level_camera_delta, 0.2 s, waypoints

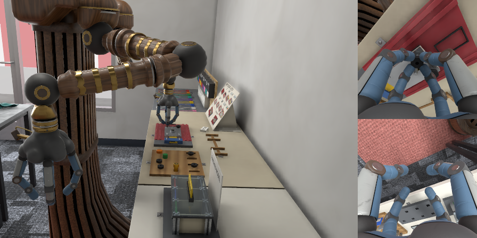R -326 445 729, 0 100 0, 93 0 37, 60, tips 0 -40 179, 40 0 179, 0 40 179, -40 0 179. L -43 570 1816, 0 100 0, -13 0 99, 22, tips 0 20 179, 21 0 179, 0 -22 179, -21 0 178. Base. Camera 644, 2 29 96, 100 -5 0

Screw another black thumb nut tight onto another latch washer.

R500500500500500500499t500500500i500500501m500500501r500500501 L500507501500500500485t500490495i485499492m500516492r512501494 B500500500
